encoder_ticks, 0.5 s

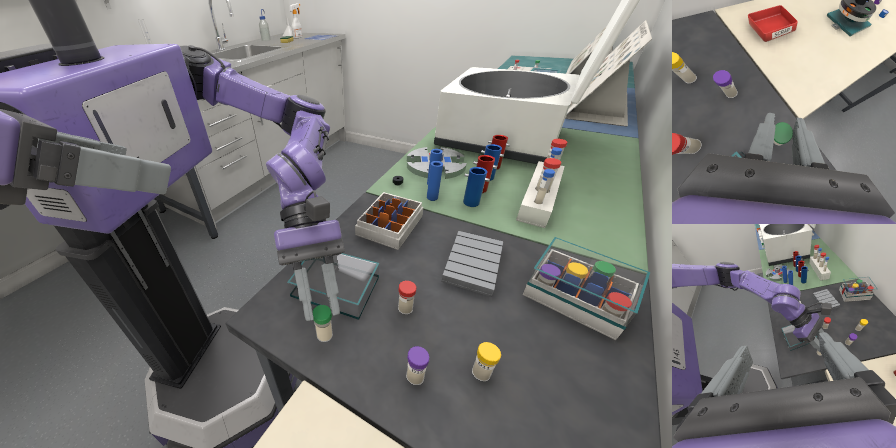R joints 143 108 74 136 105 89 -54, 350 -246 337, 36 74 -57, 91 -40 6, 94. L joints 68 6 102 86 39 63 0, 518 -198 94, 33 -63 -70, -89 -46 0, 27. Torso joints 715. Camera 643 -482 482, -25 76 -61, 96 26 -6
3680,3277,2893,3590,3237,3065,1428,94,2827,2122,3208,3030,2491,2761,2045,27,715

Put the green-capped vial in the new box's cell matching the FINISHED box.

3680,3277,2893,3590,3237,3064,1428,94,2889,2289,3252,3223,2447,2893,2159,21,715
